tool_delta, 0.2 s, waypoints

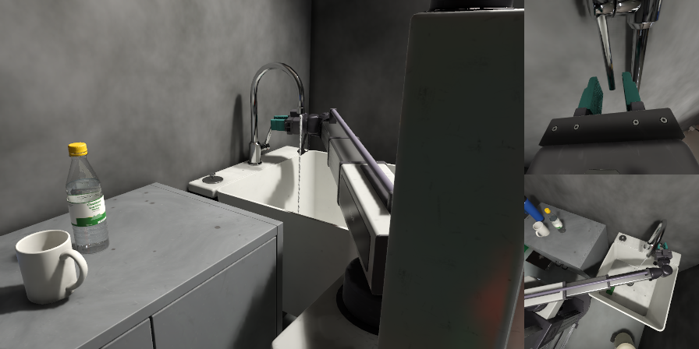R 46 306 1451, -96 3 29, -29 9 -95, 34. Base. Camera 1309, 0 33 95, 100 1 0

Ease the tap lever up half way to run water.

R501497471500500500516 B500500500
